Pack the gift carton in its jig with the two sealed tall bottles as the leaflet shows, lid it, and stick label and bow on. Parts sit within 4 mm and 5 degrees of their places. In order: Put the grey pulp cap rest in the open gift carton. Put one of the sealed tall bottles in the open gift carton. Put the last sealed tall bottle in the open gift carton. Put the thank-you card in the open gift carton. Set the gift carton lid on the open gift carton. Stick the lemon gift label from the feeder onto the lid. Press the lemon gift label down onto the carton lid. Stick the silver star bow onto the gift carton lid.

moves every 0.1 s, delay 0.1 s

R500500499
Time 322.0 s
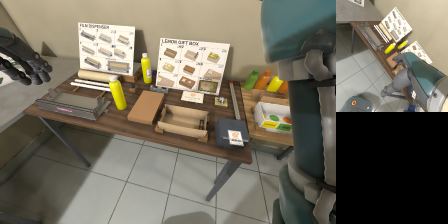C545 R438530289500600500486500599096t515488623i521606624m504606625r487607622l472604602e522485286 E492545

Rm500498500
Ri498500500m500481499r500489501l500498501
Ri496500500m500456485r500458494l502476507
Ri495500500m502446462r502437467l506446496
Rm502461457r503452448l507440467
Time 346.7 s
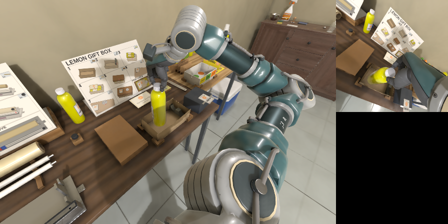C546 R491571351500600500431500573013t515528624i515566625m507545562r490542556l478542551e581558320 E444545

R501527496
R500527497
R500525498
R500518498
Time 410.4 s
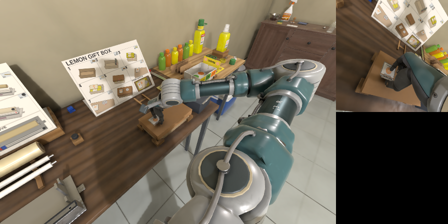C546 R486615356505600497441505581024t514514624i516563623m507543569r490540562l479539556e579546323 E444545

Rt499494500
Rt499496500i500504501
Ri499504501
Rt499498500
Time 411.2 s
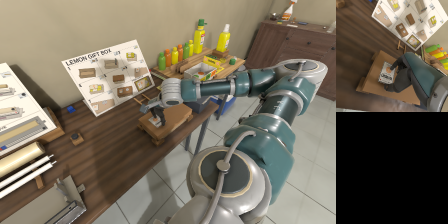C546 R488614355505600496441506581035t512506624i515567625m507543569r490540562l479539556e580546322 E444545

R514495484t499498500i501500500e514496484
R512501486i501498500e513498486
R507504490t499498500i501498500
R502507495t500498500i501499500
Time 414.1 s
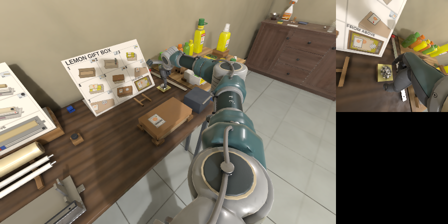C546 R493616436500600499475501597045t515506624i515588625m507543574r490540566l479539560e543558343 E444545

R501501503501501500500
hold
hold
hold
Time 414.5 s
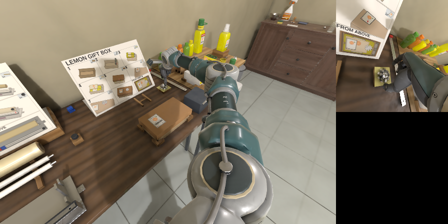C546 R493617439500600499476500597045t515506624i515588625m507543574r490540566l479539560e542559344 E444545

hold
R500498498
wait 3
R500505497
R500511497
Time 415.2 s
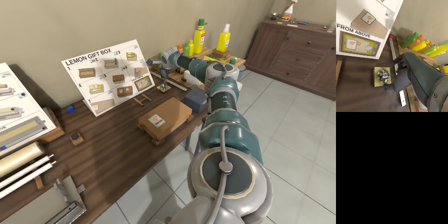C546 R493617439500600500476500597045t515506624i515588625m507543574r490540566l479539560e542559344 E444545

R500516498
R501516498
R501515498
R501511498
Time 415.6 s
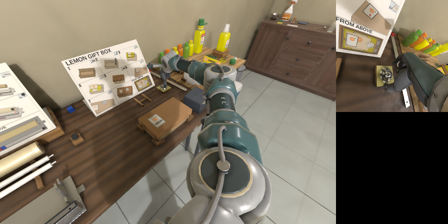C546 R493624439500600500476500597045t515506624i515588625m507543574r490540566l479539560e541561344 E444545

R500506498
hold
hold
hold
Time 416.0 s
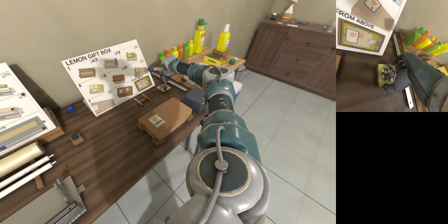C546 R493627439500600500476500597045t515506624i515588625m507543574r490540566l479539560e540562344 E444545

hold
Rt500502500i500495501
Rt500508500i500490501
Rt500512500i500487500
Rt500511500i500489500
Rt500509500i500488500
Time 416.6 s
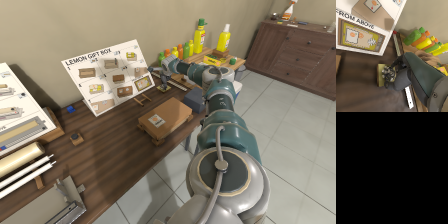C546 R493627439500600500476500597029t515516624i515576626m507543574r490540566l479539560e540562344 E444545

Rt500498500i500499500
Rt501503499i501495498m500500498r500500499l500500498
Rt501505499m500500497r500500497
R500498498t500508499i500494499m500500497l501500497
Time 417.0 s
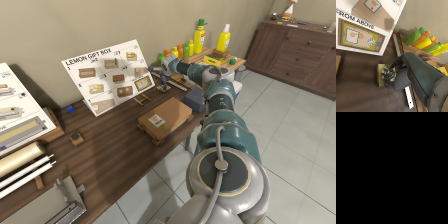C546 R493627439500600500476500597029t515515624i515574625m507543572r490540564l479539558e540562344 E444545

R500491498m500500497r500500497
R500481496m500500497r500500497l500500498
R502470490m500500497l500500498
R504464481m500500497r500501498l500501498
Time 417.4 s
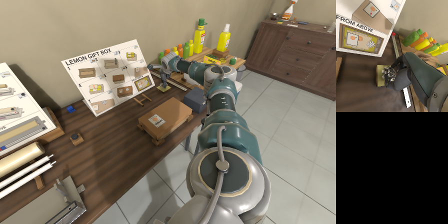C546 R493620437500600500476500597029t515516624i514575625m507543569r490540561l479539556e543560343 E444545

R507465467
R509472454
R511483444m500501499r500501499l500500499
R511493440
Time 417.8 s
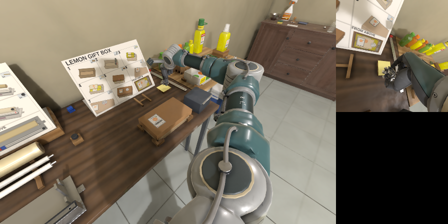C546 R496609421500600501476499597029t515516624i514575625m507544566r490541560l479540554e560553337 E444545

R511499438
R511500438e536489475
R512499438e532491474
R512499440e530491473
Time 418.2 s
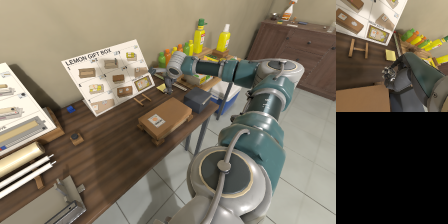C546 R500608397500600501476499597029t515516624i514575625m507544566r490542559l478540554e575548326 E444545

R511501444e525491475
R509503450
R506504462
R504504474
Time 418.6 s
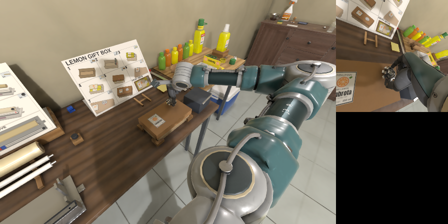C546 R504609377500600501476499597029t515516624i514575625m507544566r490542559l478540554e584545317 E444545

R502503487
hold
hold
hold
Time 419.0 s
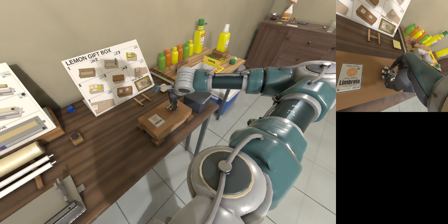C546 R505610374500600500476500597029t515516624i514575625m507544566r490542559l478540554e585544315 E444545

hold
hold
R500505499
R500510499500501501500
R500511499
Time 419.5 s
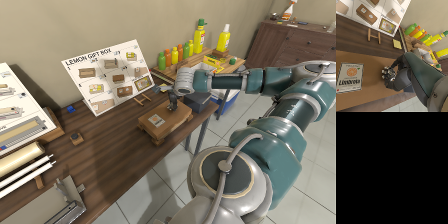C546 R505612374500600499477500597029t515516624i514575625m507544566r490542559l478540554e585544316 E444545

R500509499
hold
hold
hold
